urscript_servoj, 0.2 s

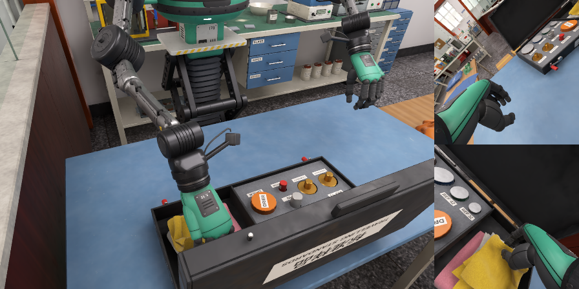R joints 55 24 -46 47 46 -53 4, 656 -248 55, -10 -2 -99, 98 15 -10, 0, tips 16 45 121, 19 60 126, 4 58 125, -13 52 122, -28 54 109. L joints 20 75 -34 120 48 -52 38, 449 295 144, 1 0 -100, -99 15 -1, 24, tips 15 -27 124, 21 -67 126, 4 -66 125, -13 -67 122, -28 -68 109. Torso joints 342. Base. Camera 953 -377 546, -72 33 -61, 41 91 1
servoj([0.9551, 0.4145, -0.7952, 0.8193, 0.7987, -0.9257, 0.0708]) # right
rq_move(255) # right
set_thumb([0.016, 0.045, 0.121]) # right
set_index([0.019, 0.060, 0.126]) # right
set_middle([0.004, 0.058, 0.125]) # right
set_ring([-0.013, 0.052, 0.122]) # right
set_little([-0.028, 0.054, 0.109]) # right
servoj([0.3417, 1.3170, -0.5929, 2.0879, 0.8386, -0.8998, 0.6548]) # left
rq_move(191) # left
set_thumb([0.015, -0.027, 0.124]) # left
set_index([0.021, -0.067, 0.126]) # left
set_middle([0.004, -0.066, 0.125]) # left
set_ring([-0.013, -0.067, 0.122]) # left
set_little([-0.028, -0.068, 0.109]) # left
set_torso([0.342])
set_base([0.000, 0.000, 0.0000])

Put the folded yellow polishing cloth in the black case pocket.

servoj([0.9577, 0.4116, -0.7951, 0.8126, 0.7989, -0.9233, 0.0675]) # right
set_thumb([0.019, 0.068, 0.109]) # right
set_index([0.020, 0.040, 0.118]) # right
set_middle([0.005, 0.049, 0.121]) # right
set_little([-0.028, 0.055, 0.109]) # right
rq_move(190) # left
set_index([0.021, -0.066, 0.125]) # left
set_middle([0.004, -0.067, 0.125]) # left
set_little([-0.028, -0.069, 0.109]) # left
set_base([0.000, 0.000, -0.0001])
